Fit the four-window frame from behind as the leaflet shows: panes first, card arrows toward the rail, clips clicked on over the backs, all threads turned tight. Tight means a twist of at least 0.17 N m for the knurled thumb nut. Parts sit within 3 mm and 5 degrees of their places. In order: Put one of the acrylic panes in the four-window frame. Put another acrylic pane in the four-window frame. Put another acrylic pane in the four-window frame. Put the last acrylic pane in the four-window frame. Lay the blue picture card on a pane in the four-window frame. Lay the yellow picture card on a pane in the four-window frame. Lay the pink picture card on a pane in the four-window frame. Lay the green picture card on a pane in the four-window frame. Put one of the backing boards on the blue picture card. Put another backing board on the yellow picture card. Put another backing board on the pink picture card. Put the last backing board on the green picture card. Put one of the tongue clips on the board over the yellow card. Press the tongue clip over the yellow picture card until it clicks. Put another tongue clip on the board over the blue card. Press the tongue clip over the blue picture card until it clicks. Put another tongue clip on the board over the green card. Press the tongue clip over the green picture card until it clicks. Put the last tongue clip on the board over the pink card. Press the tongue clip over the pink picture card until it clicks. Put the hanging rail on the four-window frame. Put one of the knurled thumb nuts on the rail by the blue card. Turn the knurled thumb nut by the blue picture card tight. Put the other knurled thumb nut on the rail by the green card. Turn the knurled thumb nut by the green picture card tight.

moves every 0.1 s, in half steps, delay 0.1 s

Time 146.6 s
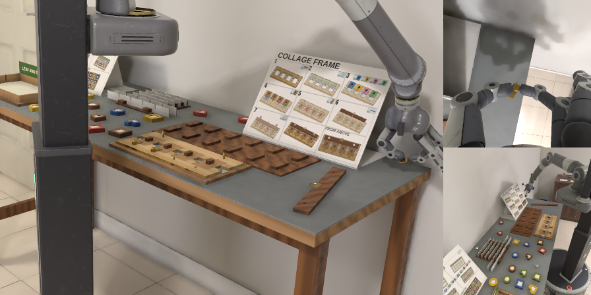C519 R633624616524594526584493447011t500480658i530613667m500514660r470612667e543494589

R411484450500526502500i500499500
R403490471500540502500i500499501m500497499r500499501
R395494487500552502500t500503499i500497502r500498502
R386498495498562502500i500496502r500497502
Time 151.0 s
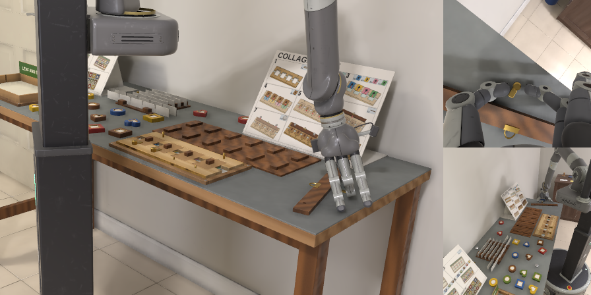C519 R589636580533594490487494401027t500474658i530618663m500524661r470625657e538476576

Ri500505496
Ri500503497
hold
Rt500502500m500499500
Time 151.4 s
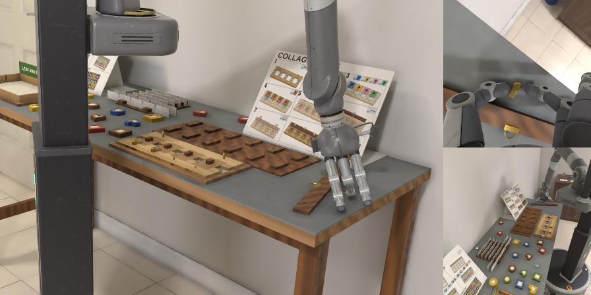C519 R589636580533594490487494401027t500474658i530624658m500524661r470624656e538476576

R500486500500498500500t500502499i500499501m500497498r500500501
R500466500500494500500t500501500i500501500m500499500
R500464498499470504500r500500501
R502474498500438508500
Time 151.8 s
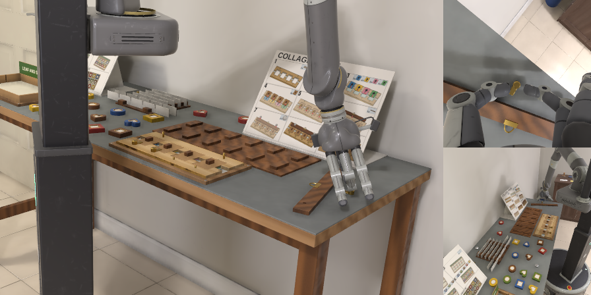C519 R589630580533594493498494400025t500475658i530625657m500523660r470625657e536471576

R503486497498416511500
R503494495497408513500
R503498497494406512500
R502498500492404510500
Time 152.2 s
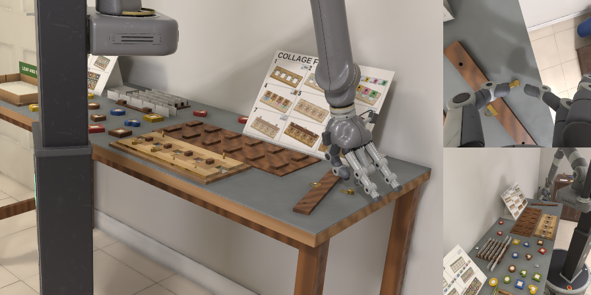C519 R589628580523597510562493422025t500475658i530624658m500523660r470623658e535471569

R502498498492404508500r500502498
R504498499489406507500
R504498501489406505500
R503498503488404503500
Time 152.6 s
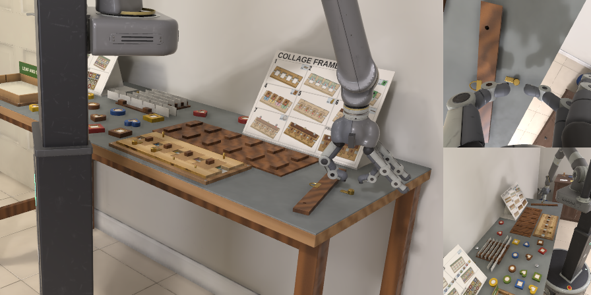C519 R589628580509599514599494484025t500475658i530624658m500523660r470623659e535473567

R502498500487404499500
R502498500487406497500
R500498502488410494500
R501498504490414494500
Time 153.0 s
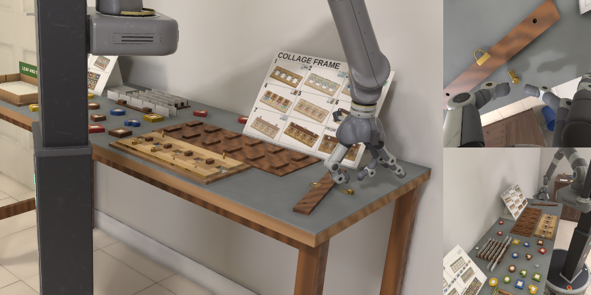C519 R589628580502600509588494547025t500475658i530624658m500523660r470623659e536475567

R500498502492430494500
R500498500495452495500
R500498502497474497500
R500500500500490500500
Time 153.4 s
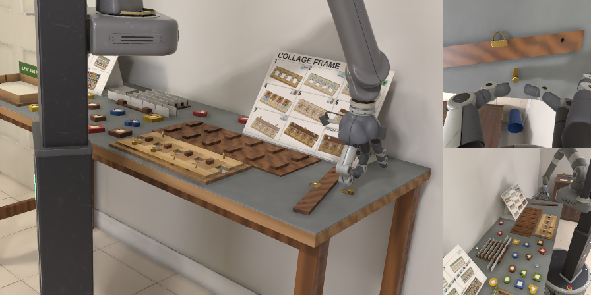C519 R590627580503600505556494582025t500475658i530624658m500523660r470623659e536475566

R500500500
R500500500500502500500
hold
hold
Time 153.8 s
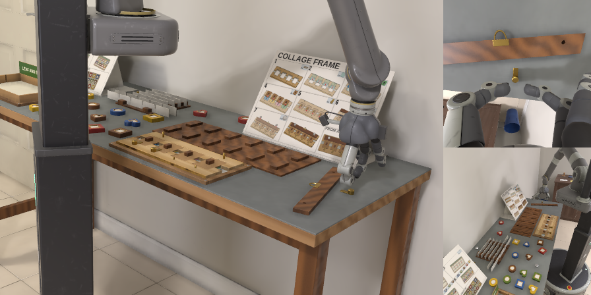C519 R590627580503600505555494583025t500475658i530624658m500523660r470623659e536475566

R500506498
R500514498
R500526500500502500500
R500534500
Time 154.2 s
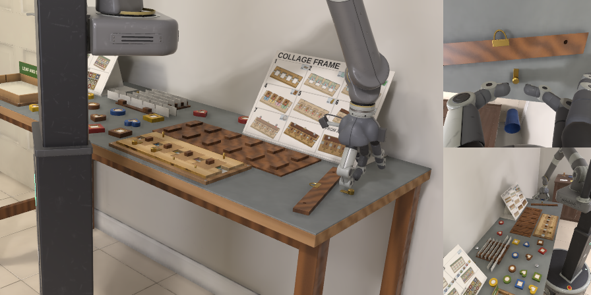C519 R590629580503600505555494583025t500475658i530624658m500523660r470623659e536476566

R500532500
R500524500
R500514500
R500508500
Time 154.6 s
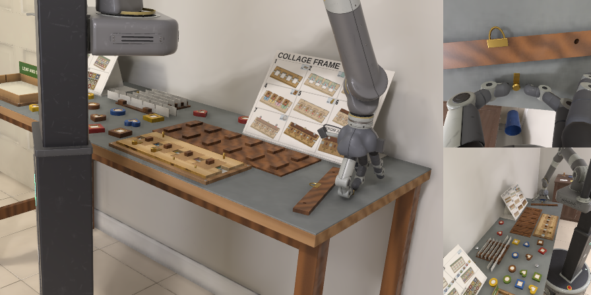C519 R590636580503600505556494583025t500475658i530624658m500523660r470623659e538482566

hold
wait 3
Rt500505500m500495499r500502498
hold
Rm500495500
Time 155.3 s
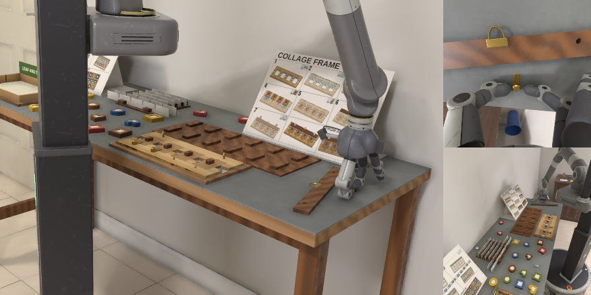C519 R590636580503600505556494583023t500476658i530624658m500522660r470623659e538482566

Rt500503500m500495500
Rt500503500m500495500
Rt500498500m500499500
Rt500500499i500499501m500498498r500501499
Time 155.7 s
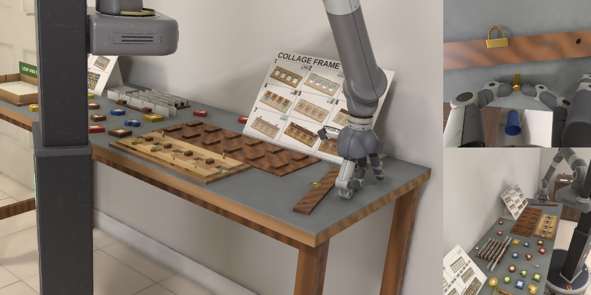C519 R590636580503600505556494583013t500480658i530624658m500516661r470622659e538482566

Ri500495504m500497498r500497502
R500496500t500502499i500493506m500496498r500495504
R500480500i500494505r500496503
R499458506500506500500i500494505m500497499r500499501
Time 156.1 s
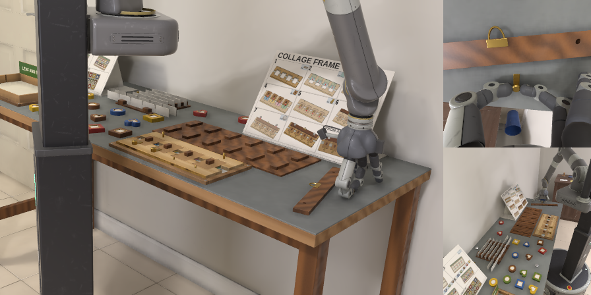C519 R589636580503600505556494583013t500479657i530619662m500515659r470615665e538482566

R493438524500524500500i500496503
R485434544500544500500t500503499r500502499
R481450564500562500500
R481470570500568502500
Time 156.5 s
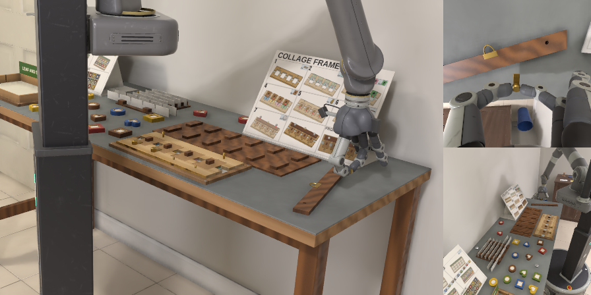C519 R587622589505600504579493561013t500480657i530611668m500515660r470614666e535468576

R484482555500554502500
R489488535498536500500r500499501
R493494516
hold
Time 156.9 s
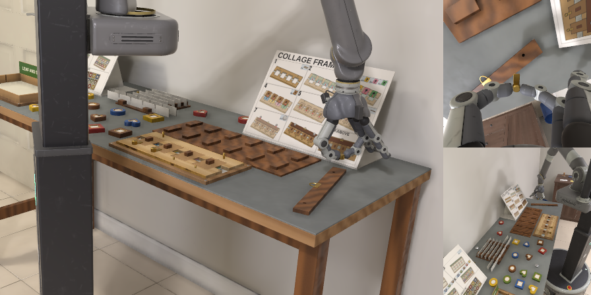C519 R585619598506600502593494536012t500480657i530611668m500515660r470614666e533464588

hold
R502500498502500500500
R500500500 B496500500
B488500500
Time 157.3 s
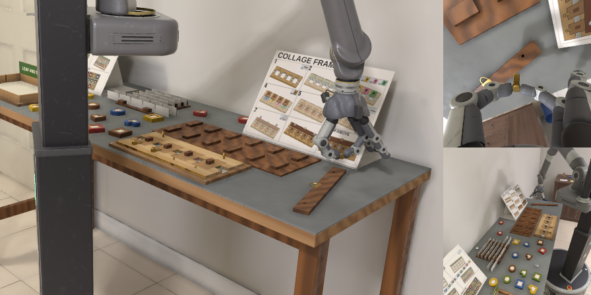C519 R585619597506600502593494536012t500480657i530611668m500515660r470613667e533464588

B477500500
R498498498500500500500 B466500500
R498498498 B456500500
B448500500
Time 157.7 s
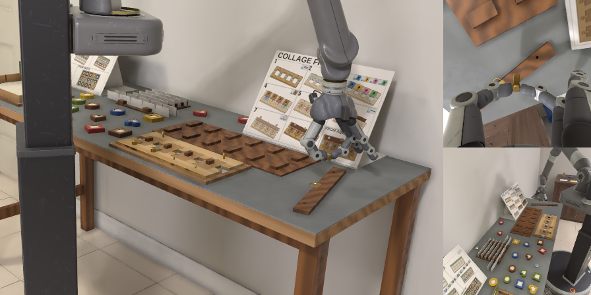C519 R574619594505600502593494536012t500480657i530611668m500515660r470613667e524464584

B442500500
B438500500
B436500500
B435500501
